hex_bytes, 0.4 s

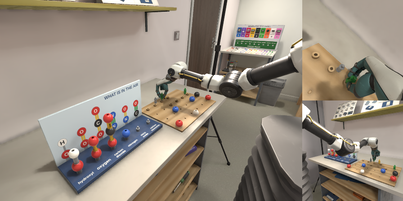R 64 459 950, 0 100 -1, -83 0 55, 11, tips 15 33 124, 23 60 125, 7 59 125, -10 40 61, -21 40 55. Base. Camera 520, -1 46 89, 100 2 0

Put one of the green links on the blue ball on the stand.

AF76B96B87F17EB6FAFFF8008008008087F18008008008008018077E27F98007E0800800800
